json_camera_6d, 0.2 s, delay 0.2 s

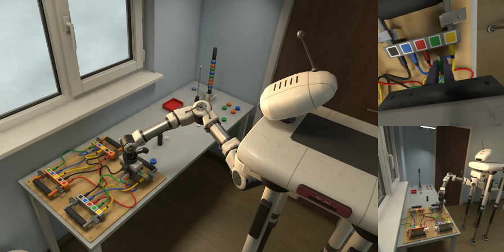R -278 252 1449, -4 77 63, 79 41 -45, 12. Base. Camera 1155, 7 -80 -60
{"arm": {"position": [-0.278, 0.252, 1.449], "rotation": [0.606, -0.486, 0.630, 0.795, 0.405, -0.452], "gripper": 0.012}, "base": [0.000, 0.000, 0.000]}

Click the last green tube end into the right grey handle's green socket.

{"arm": {"position": [-0.280, 0.267, 1.460], "rotation": [0.605, -0.484, 0.633, 0.795, 0.408, -0.449], "gripper": 0.000}, "base": [0.000, 0.000, 0.000]}
